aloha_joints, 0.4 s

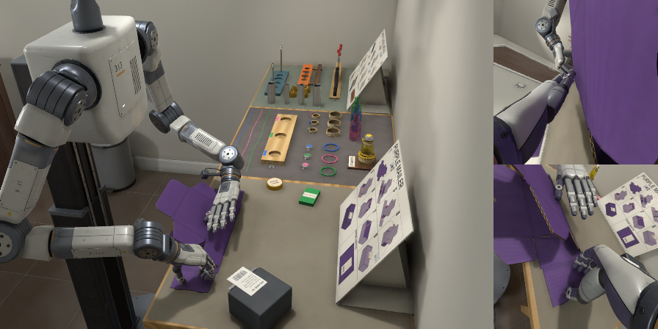R joints -27 26 -8 117 39 -52 -34, 316 -193 837, 1 1 -100, 71 70 1, 40, tips 15 18 124, 21 73 125, 4 73 125, -12 75 122, -27 77 109. L joints -2 23 -31 97 78 -51 -101, 369 16 846, 31 -40 -86, 20 91 -35, 29, tips 54 -105 74, 27 -144 97, 5 -154 102, -18 -145 98, -40 -122 85. Torso joints 860. Base. Camera 675 -1061 1765, -19 83 -53, 98 20 -3
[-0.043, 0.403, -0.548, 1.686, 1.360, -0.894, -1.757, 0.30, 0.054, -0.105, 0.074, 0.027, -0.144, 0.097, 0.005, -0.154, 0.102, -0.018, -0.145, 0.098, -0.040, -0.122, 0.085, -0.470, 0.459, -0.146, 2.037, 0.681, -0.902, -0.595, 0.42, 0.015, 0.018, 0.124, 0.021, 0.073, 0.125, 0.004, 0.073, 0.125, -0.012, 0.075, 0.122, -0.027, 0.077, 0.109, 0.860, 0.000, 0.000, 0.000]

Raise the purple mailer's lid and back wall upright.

[-0.018, 0.398, -0.541, 1.631, 1.390, -0.903, -1.806, 0.34, 0.061, -0.101, 0.076, 0.027, -0.144, 0.097, 0.005, -0.153, 0.102, -0.018, -0.144, 0.098, -0.040, -0.122, 0.085, -0.471, 0.460, -0.154, 2.004, 0.700, -0.867, -0.624, 0.26, 0.015, 0.022, 0.124, 0.021, 0.072, 0.125, 0.004, 0.074, 0.125, -0.012, 0.075, 0.122, -0.027, 0.076, 0.109, 0.859, 0.000, 0.000, 0.000]
